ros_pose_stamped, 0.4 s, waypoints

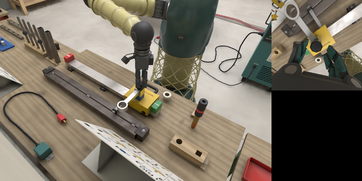R 788 -94 1052, 0 1 -100, -93 -35 0, 61. Base. Camera 1385 93 1611, -66 -24 -71, -35 94 1
pose: {position: {x: 0.7882, y: -0.0942, z: 1.0522}, orientation: {x: -0.823, y: 0.568, z: 0.003, w: 0.002}}
gripper: {position: 0.0607}
base: {forward: 0.0000, left: 0.0000, turn_left: 0.000}

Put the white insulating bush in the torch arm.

pose: {position: {x: 0.7525, y: -0.0650, z: 1.0636}, orientation: {x: -0.884, y: 0.464, z: -0.059, w: 0.004}}
base: {forward: -0.0004, left: 0.0000, turn_left: -0.001}
